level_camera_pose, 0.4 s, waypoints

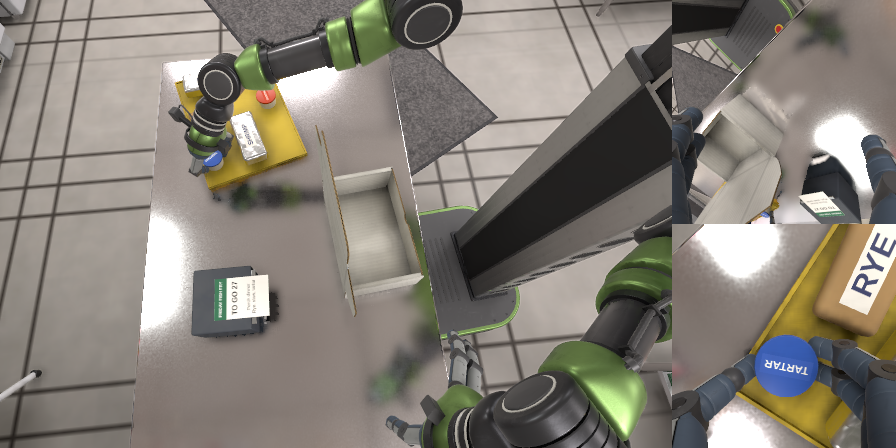R -277 732 425, -23 97 13, 48 0 88, 38, tips 0 -27 145, 12 28 147, -12 28 146. L 131 562 -31, -2 94 34, -64 26 -73, 126, tips 0 75 145, 12 -74 147, -12 -74 147. Base. Camera 764, 0 94 35, 100 -1 0
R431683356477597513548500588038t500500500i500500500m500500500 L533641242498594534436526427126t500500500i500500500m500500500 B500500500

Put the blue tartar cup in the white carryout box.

R436671358476596511545501589023t500505499i500496499m500497499
